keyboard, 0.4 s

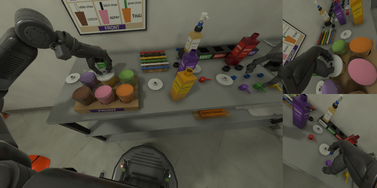R 467 298 273, -1 100 -1, -13 1 99, 63, tips 15 7 124, 24 83 126, 6 87 125, -10 40 66, -22 39 60. L -182 294 326, 0 100 0, -76 0 -64, 20, tips 13 -30 124, 24 -65 125, 6 -66 125, -10 -43 55, -22 -42 51. Base. Head 10 45. Camera 427, -3 83 56, 100 4 0

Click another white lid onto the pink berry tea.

R> a4 f44 w73 q9 x22 thumb 0 6 0 index 0 -6 0 middle 1 -8 0 L> a12 r34 w2 z18 thumb 2 9 0 index 0 -6 0 middle 1 -7 0 ring 0 1 5 little 0 2 4
